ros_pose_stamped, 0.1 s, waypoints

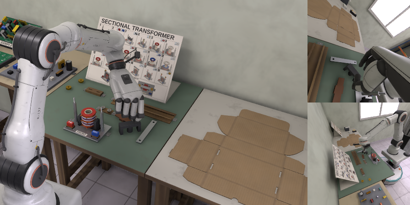R 488 -151 66, -12 4 -99, -59 -81 4, 18, tips 24 39 154, 24 94 156, 9 62 106, -14 57 94, -30 55 85. Base. Camera -479 -549 899, 77 24 -58, 33 -94 5
pose: {position: {x: 0.4880, y: -0.1512, z: 0.0662}, orientation: {x: -0.949, y: 0.309, z: 0.062, w: 0.000}}
gripper: {position: 0.0179}
thumb: {thumb_x: 0.0238, thumb_y: 0.0388, thumb_z: 0.1544}
index: {index_x: 0.0242, index_y: 0.0941, index_z: 0.1563}
middle: {middle_x: 0.0088, middle_y: 0.0618, middle_z: 0.1056}
ring: {ring_x: -0.0139, ring_y: 0.0571, ring_z: 0.0941}
little: {little_x: -0.0299, little_y: 0.0552, little_z: 0.0846}
base: {forward: 0.0000, left: 0.0000, turn_left: 0.000}

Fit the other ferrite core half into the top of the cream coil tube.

pose: {position: {x: 0.4869, y: -0.1518, z: 0.0609}, orientation: {x: -0.906, y: 0.417, z: 0.069, w: 0.021}}
gripper: {position: 0.0181}
thumb: {thumb_x: 0.0238, thumb_y: 0.0385, thumb_z: 0.1544}
index: {index_x: 0.0239, index_y: 0.0945, index_z: 0.1563}
middle: {middle_x: 0.0088, middle_y: 0.0618, middle_z: 0.1059}
ring: {ring_x: -0.0140, ring_y: 0.0571, ring_z: 0.0944}
little: {little_x: -0.0303, little_y: 0.0553, little_z: 0.0846}
base: {forward: 0.0000, left: -0.0001, turn_left: 0.000}
